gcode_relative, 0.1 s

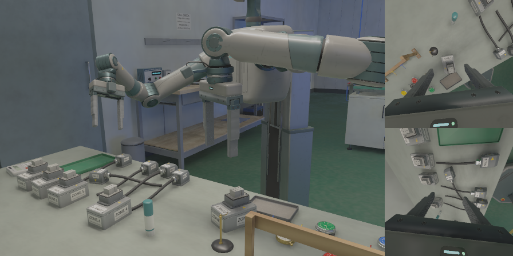R 665 10 209, 9 49 -87, -90 -34 -28, 91. L 406 482 229, -1 -2 -100, 16 -99 1, 100. Camera 704 1194 468, -29 -93 -24, -95 31 -3

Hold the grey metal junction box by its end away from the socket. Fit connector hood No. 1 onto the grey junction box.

T1 G91 G1 X3.1 Y4.3 Z-8.6 A-3.4 B-1.0 C2.3 S82.8
T2 G91 G1 X1.7 Y0.8 Z-9.9 A-0.2 B1.2 C0.2 S93.6
